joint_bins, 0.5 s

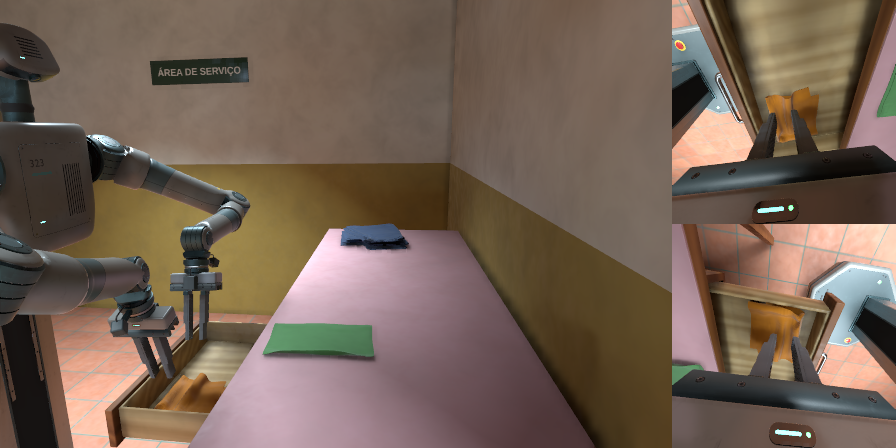R joints 76 38 -115 132 -129 61 13, 397 -100 844, 5 24 -97, -100 0 -5, 28. L joints 57 40 -92 131 -128 71 1, 397 75 842, 5 -31 -95, 100 0 5, 28. Torso joints 791. Base. Camera 899 -905 1371, -12 97 -22, 99 12 -2

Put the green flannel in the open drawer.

149 112 139 91 183 116 88 96 151 135 140 102 173 127 96 95 129 128 128 128
